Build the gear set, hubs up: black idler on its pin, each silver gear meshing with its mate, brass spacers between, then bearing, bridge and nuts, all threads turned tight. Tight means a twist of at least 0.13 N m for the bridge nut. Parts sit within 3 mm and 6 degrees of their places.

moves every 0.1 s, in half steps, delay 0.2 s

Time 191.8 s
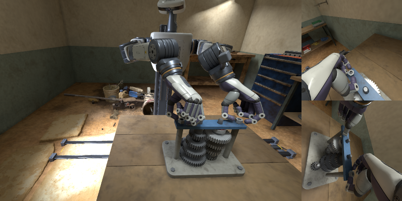C526 R526555329482595474582500443013t518527606i517567608m507544574r490540566l478539560e478516426 L570555332487592463405500533013t518473607i517433608m506457574r490459566l478461560e592515432

hold
hold
hold
Rt500505500i501495500 Lt500495499i501505500
hold
Ri501495500 Lt500496500i501505500
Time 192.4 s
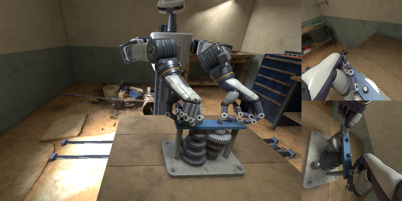C526 R525555329482595475582500442013t518527606i517567608m507544574r490540566l478539560e477516426 L570555332487592463406500533013t518473607i517433608m506457574r490459566l478461560e592515432

Ri500500499 Li500505500
Rt500499500i500499499 Li499500500
Ri500497499r500500499l500500499 Lt500502499i500501499
Rt500501499i501494498m500500497r500500497l500500498 Lt500499498i501503498m500500499r500500498l501499498
Rt500504498i501493497l501500497 Lt500497498i501506498m500500497r500500497
R498500501505516494500t500503499i501495498m500500497r500500497 L500500500502518499500t500496498i501506497r500500497l501499497
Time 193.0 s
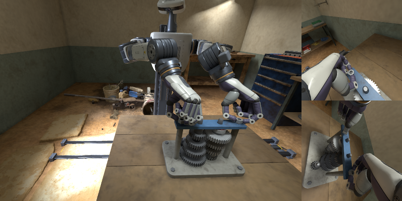C526 R525555329482595475582500442007t518531606i518562608m507544574r490540566l478539559e477516426 L570555332487592463406500533007t518469606i518438608m506457574r490459566l478461560e592515432

R498500501516552483500t500503499i501495498m500500497r500500497l501501498 L499500498505558496500t500495499i501506498m500500497r500500497
R498500501527580469500m500500497r500500497l501501498 L501500498509590495500i501507498m500500497r500500497l500500498e611504509
R498502501528592461500m500500497r500500497l500500498 L503500497510604493500m500500497r500500497l500500498
R496502501524590453500t501505498i501492497m500500497r500500497l500500498 L501500498509602487500i501507497m500500497r500500497l500500498
R496502501515586452500m500500497l500500498e467506501 L499500496508598483500m500500497r500500497l500499498e532500509
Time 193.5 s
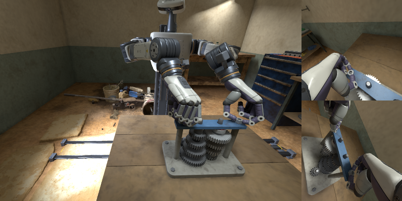C526 R525555329487599489561499421005t517532606i518561608m507544569r490540561l479540556e480515426 L570555332478594473422500563005t518468606i518439608m506457569r490459562l479460556e605516432

R497502503507582454500t501504498i501493498m500500497r500501498l500501498 L499500496506592477500
R499502504501584462500t500502499i501496499m500501498l500501498e468528505 L499500496503586468500m500500497r500499497l500499498
R499502504497592470500m500501500r500502499l500501499 L497500497500584456500
R501502504494598479500i501495498 L497500497492586450500
R502502501492602486500t500503498r499501500 L498500499485588448500t500495497m500499499r499499499l500499499
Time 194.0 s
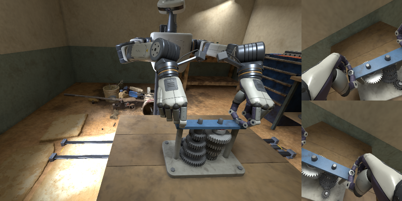C526 R526555330525597495481500402005t518532606i518561608m507544564r490541558l478541552e473520426 L570555332487599500503501600005t518468607i518440608m506457564r490459557l478459553e609515433

R502502501490606488500t500504498i500494497m500500499r499501499 L498500499478592452500
R504502501489602491500t501505497i501494497 L498500499474590460500e520508503
R502500501493570496500t501506497i501494497l500500499 L499500498481562476500
R500500500m500500499 L501500498491528490500
hold
